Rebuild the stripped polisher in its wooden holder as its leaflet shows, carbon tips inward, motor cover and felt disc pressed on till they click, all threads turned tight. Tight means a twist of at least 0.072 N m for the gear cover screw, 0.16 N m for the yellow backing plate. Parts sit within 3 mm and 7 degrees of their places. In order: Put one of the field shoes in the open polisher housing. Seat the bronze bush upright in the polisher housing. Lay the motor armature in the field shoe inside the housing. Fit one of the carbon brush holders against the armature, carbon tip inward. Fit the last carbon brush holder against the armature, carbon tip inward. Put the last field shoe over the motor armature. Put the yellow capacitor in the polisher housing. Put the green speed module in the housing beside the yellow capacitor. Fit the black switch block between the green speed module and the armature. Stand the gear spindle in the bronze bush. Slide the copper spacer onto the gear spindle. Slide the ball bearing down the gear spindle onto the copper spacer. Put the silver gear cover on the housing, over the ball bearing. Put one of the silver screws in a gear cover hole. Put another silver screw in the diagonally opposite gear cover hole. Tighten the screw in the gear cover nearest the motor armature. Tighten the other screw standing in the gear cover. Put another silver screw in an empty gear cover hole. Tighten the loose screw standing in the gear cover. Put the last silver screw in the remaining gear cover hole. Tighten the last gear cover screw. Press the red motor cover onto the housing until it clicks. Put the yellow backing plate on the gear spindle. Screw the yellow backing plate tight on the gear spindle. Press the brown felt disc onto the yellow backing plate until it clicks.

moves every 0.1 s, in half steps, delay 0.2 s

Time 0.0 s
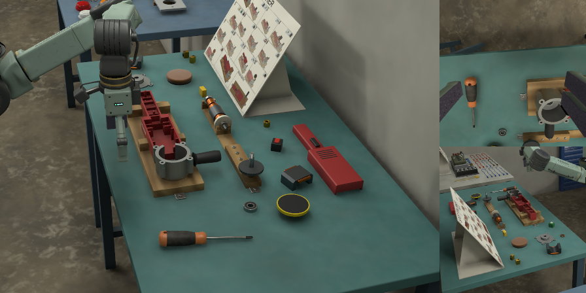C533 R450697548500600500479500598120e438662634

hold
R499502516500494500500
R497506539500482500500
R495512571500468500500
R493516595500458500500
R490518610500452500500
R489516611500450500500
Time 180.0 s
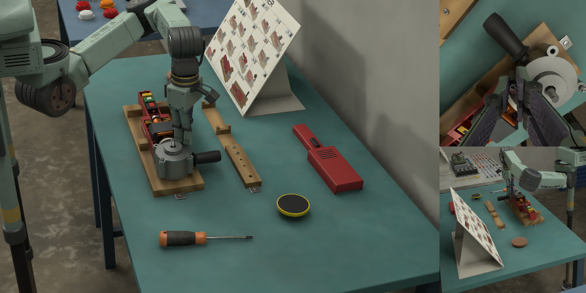C533 R483718591500600500447500415008e455675675

hold
hold
R501500503500458500510
R502500504500416500507
R503500507502396501500
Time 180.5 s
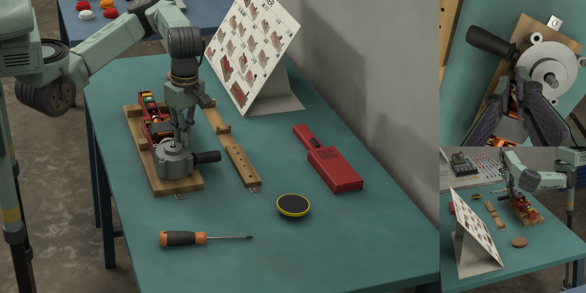C533 R482718591500600500425500434008e455676675

R503500507500394500500
R501500506500394500500e484478501
R499498504500392500500e491492503
R498500503500394500500e496500502
R498500503500394500500e498504503
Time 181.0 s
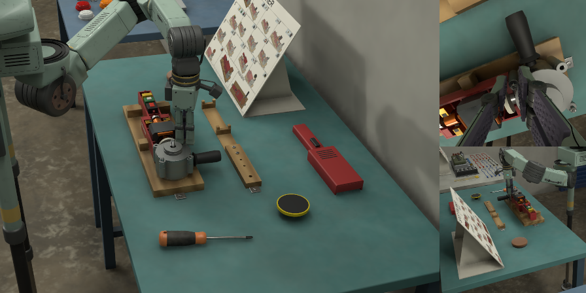C533 R483718592500600500500500400015e449666676

R496500502500394500500e495500504
R497500505500392500500e495500504
R495500504500394500500e492492502
R496500502500408500485
R500502500500478500500
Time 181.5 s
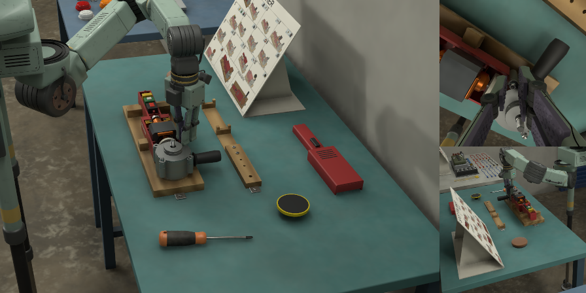C533 R482718593500600500582500442015e448666676

R503500499500556500500e521534502
R504500498500598500500
R503500495500608500500
R503500495500608500500
R502500497500608500500e514522497
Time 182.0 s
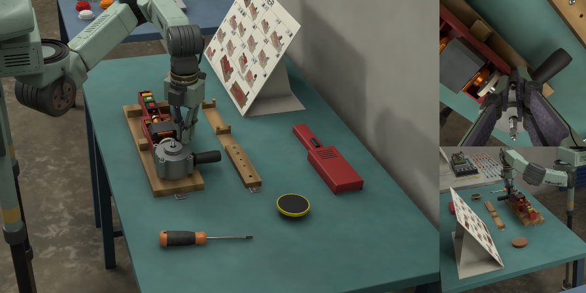C533 R482718593500600500582500443008e450669677

R501500496500606500500e507508497
R501500496500606500500e502498497
R499500494499606502500e505504496
R498500496500606500500e502498497
R498500496500608500500e504504498
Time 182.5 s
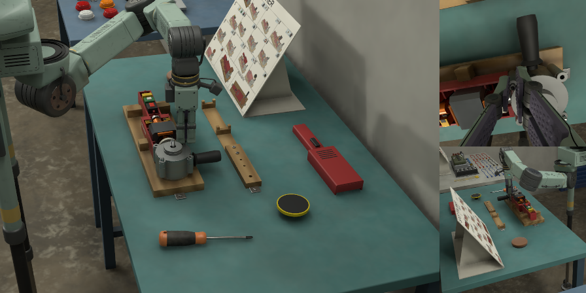C533 R483719592500600500501500400007e454675676

R497500498500602500500e499494497
R498500499500564500500
hold
R499500502502504501500
hold
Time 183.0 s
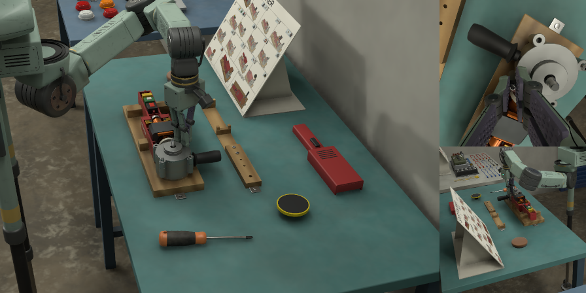C533 R482719591500600500427500432007e454674675

hold
R501500503500458500510
R501500506500416500507
R503500507500396500500
R501500506500394500500e480468501
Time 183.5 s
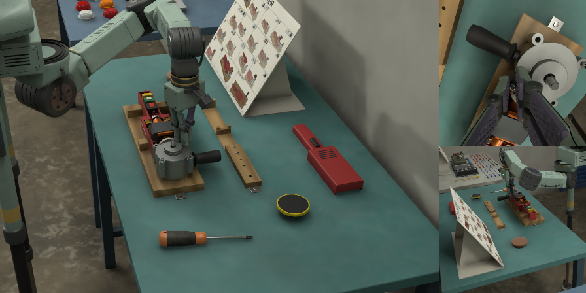C533 R482718591500600500432500427009e454673675

R502498504500392500500e487482501
R499500504500394500500e498504503
R499500504500392500500e493494503
R498500503500394500500e495498504
R497500505500396500500e495498504
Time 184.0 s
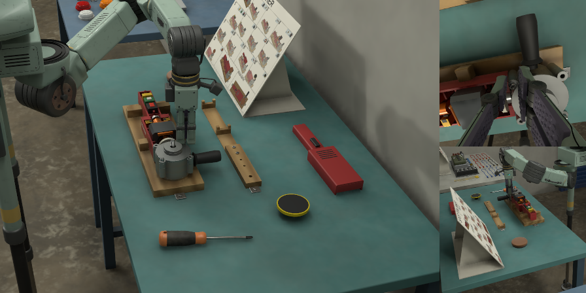C533 R483718592500600500519500402014e449666676

R495500504500396500500e497504505
R496500502500396500500e489486502
R496502502500406500485e488484499
R500500500500478500500
R503500499500554500500e522540503
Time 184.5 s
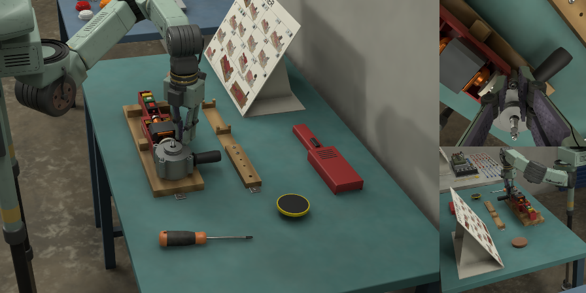C533 R482719593500600500591500458014e448665676

R504500498500598500500
R504500498500606500500
R503500495500608500500e521532498
R502500497500606500500e512518496
R501500496500608500500e505504496
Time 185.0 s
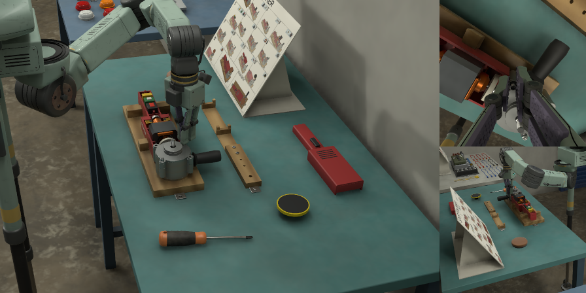C533 R482719593500600500569500428007e452672677

R501500496500606500500e505504496
R499500494500606500500e504500498
R498500496500606500500e505502496
R498500496500606500500e502498497
R497500498500598500500e501500498
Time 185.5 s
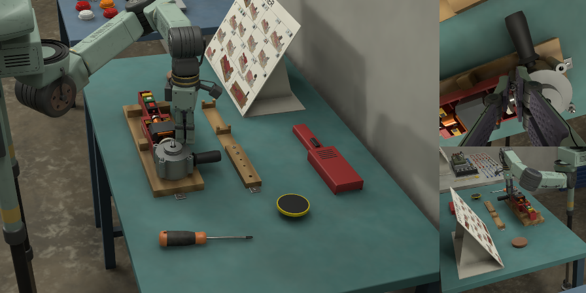C533 R483719591500600500482500402007e454675676

R498500499500564500500
hold
R499500502502504501500
hold
R501500503500492500510
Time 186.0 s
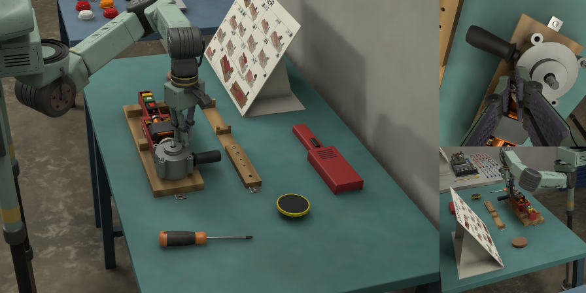C533 R482719591500600500425500433007e455675675

R501500503500458500507
R502498504500418500500
R502500504500398500500
R501498506500396500500e474456499
R501498506500394500500e487482501
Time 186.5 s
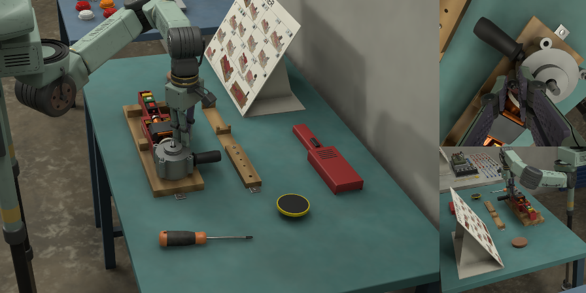C533 R483719591500600500447500415014e452671675

R501498506500392500500e498502503
R499500504499394502500e495500504
R497500505500394500500e495498504
R495500504500394500500e493496503
R496500502500396500500e499506504
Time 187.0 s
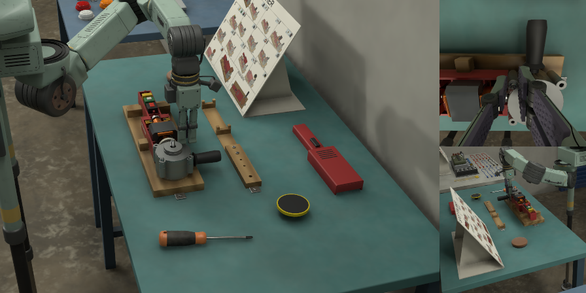C533 R483718592500600500538500407014e449666676

R496502502500394500500e492492502
R496502502500408500485
R499502502500476500500
R503500499500556500500e519534504
R507500497500598500500
